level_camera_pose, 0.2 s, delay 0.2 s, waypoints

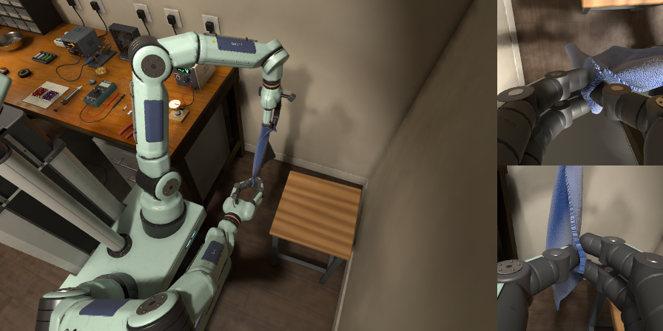R -28 892 531, 39 23 89, 92 -7 -38, 0, tips 0 -9 177, 15 8 179, -15 8 179. L 44 786 747, 0 100 0, -34 0 -94, 0, tips 0 20 174, 15 1 176, -15 1 176. Camera 1588, -4 82 57, 100 5 0
R493723383539523589592493462000t500500500i500500500m500500500 L511697437500600500466500406000t500500500i500500500m500500500

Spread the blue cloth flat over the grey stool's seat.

R496726381524551582597495475000t500532482i500475487m500475487 L517717439500600500522500402000t500478490i500518489m500517490
